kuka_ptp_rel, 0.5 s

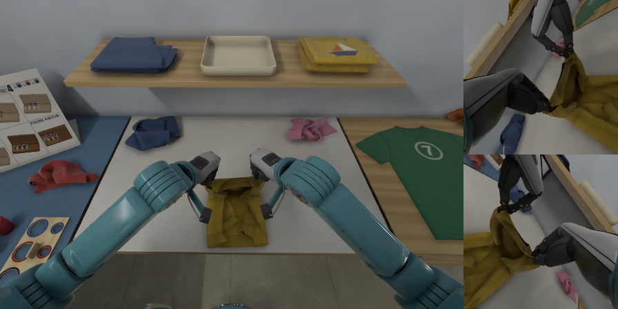R joints 22 21 -40 122 8 -75 20, 449 -75 167, 24 0 -97, 86 47 21, 0, tips 12 40 126, 23 49 125, 2 53 127. L joints 23 20 -44 121 5 -74 22, 445 59 161, 24 0 -97, -85 47 -21, 0, tips 13 -37 126, 19 -50 125, 4 -49 125. Torso joints 392. Base. Head 0 50. Camera 119 0 645, 65 0 -76, 0 -100 0

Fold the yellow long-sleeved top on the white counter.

R: PTP_REL {A1 5.93, A2 -1.92, A3 1.87, A4 -3.61, A5 5.47, A6 -3.72, A7 -1.87}
L: PTP_REL {A1 5.52, A2 -1.93, A3 2.00, A4 -3.38, A5 5.32, A6 -3.15, A7 -1.96}
